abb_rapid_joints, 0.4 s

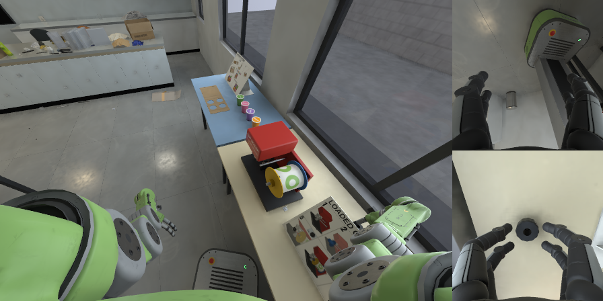R joints 56 29 21 29 152 95 -21, 377 -635 832, 0 0 -100, -44 90 0, 49, tips 18 -33 147, 18 33 146, -18 33 146, -18 -33 147. L joints 47 17 9 28 24 -105 92, 213 398 686, -49 -29 -82, 26 -95 18, 126, tips 18 74 147, 18 -74 147, -18 -74 147, -18 74 147. Torso joints 817. Base. Camera 108 10 1657, 61 9 -78, 14 -99 0
T_ROB_R: MoveAbsJ [56.1,29.4,20.9,28.9,151.9,94.6,-21.0], vmax, fine, tool0;
T_ROB_R: g_MoveTo 49.5;
T_ROB_R: Set_thumb [18.2,-32.5,146.7];
T_ROB_R: Set_index [18.4,32.9,146.4];
T_ROB_R: Set_middle [-18.4,32.6,146.5];
T_ROB_R: Set_ring [-18.4,-32.5,146.6];
T_ROB_L: MoveAbsJ [46.9,16.6,8.6,27.7,23.7,-104.9,91.9], vmax, fine, tool0;
T_ROB_L: g_MoveTo 126.1;
T_ROB_L: Set_thumb [18.4,74.0,146.6];
T_ROB_L: Set_index [18.4,-74.1,146.5];
T_ROB_L: Set_middle [-18.4,-74.1,146.5];
T_ROB_L: Set_ring [-18.4,74.0,146.6];
Set_torso [816.8];
Set_base [0.0,0.0,0.0];

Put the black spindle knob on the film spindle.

T_ROB_R: MoveAbsJ [56.0,33.3,13.9,29.2,153.3,90.9,-19.4], vmax, fine, tool0;
T_ROB_R: g_MoveTo 49.3;
T_ROB_R: Set_thumb [18.1,-32.7,146.8];
T_ROB_R: Set_index [18.4,33.1,146.4];
T_ROB_R: Set_middle [-18.4,32.1,146.1];
T_ROB_R: Set_ring [-18.4,-32.1,146.4];
T_ROB_L: MoveAbsJ [46.9,16.7,10.2,25.1,23.1,-103.5,91.4], vmax, fine, tool0;
Set_torso [817.8];
Set_base [-0.1,0.0,0.0];
